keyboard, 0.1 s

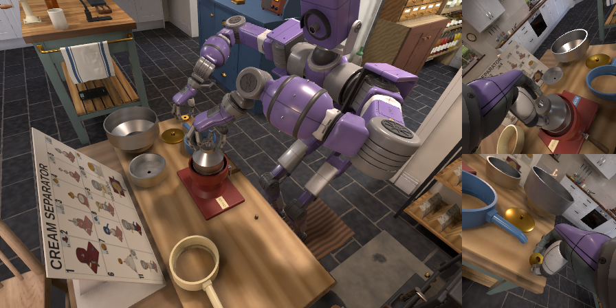R -174 639 902, 0 100 0, -87 0 -49, 24, tips 15 27 125, 24 65 126, 7 66 125, -10 40 59. L -44 465 526, -3 100 -2, 100 3 4, 48, tips 15 -15 125, 24 -78 126, 6 -79 126, -10 -41 62. Base. Camera 667, 3 69 73, 100 -4 0

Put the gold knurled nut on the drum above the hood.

R> r12 s2 x15 L> d2 r3 s4 i3 q1 j1 z27 thumb -1 5 0 index 0 -6 0 middle 0 -6 0
